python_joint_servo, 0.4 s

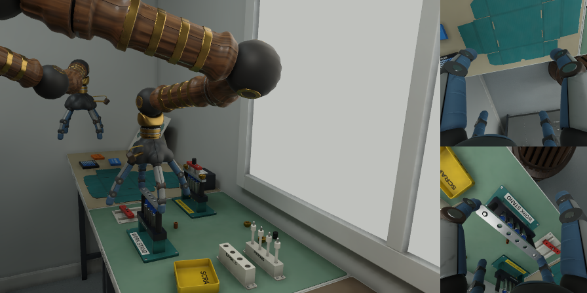R joints 51 77 -111 119 67 -79 17, 544 -177 155, 0 0 -100, 55 83 0, 178, tips 0 -100 179, 119 0 176, 0 98 179, -116 0 177. L joints -12 65 63 63 -55 -100 47, 823 447 240, 0 0 -100, 0 -100 0, 195, tips 0 110 179, 110 0 179, 0 -110 179, -110 0 179. Torso joints 535. Camera -233 -817 520, 87 46 -20, 47 -88 4
right.servo_j([0.882, 1.338, -1.937, 2.079, 1.177, -1.376, 0.295])
right.gripper.move(0.178)
right.move_thumb(0.000, -0.100, 0.179)
right.move_index(0.119, 0.000, 0.176)
right.move_middle(0.000, 0.098, 0.179)
right.move_ring(-0.116, 0.000, 0.177)
left.servo_j([-0.204, 1.129, 1.105, 1.108, -0.960, -1.741, 0.827])
left.gripper.move(0.195)
left.move_thumb(0.000, 0.110, 0.179)
left.move_index(0.110, 0.000, 0.179)
left.move_middle(0.000, -0.110, 0.179)
left.move_ring(-0.110, 0.000, 0.179)
torso.move(0.535)

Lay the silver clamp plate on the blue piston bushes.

right.servo_j([0.882, 1.319, -1.958, 2.063, 1.152, -1.364, 0.290])
right.gripper.move(0.164)
right.move_thumb(0.000, -0.088, 0.181)
right.move_index(0.120, 0.000, 0.176)
right.move_middle(0.000, 0.081, 0.181)
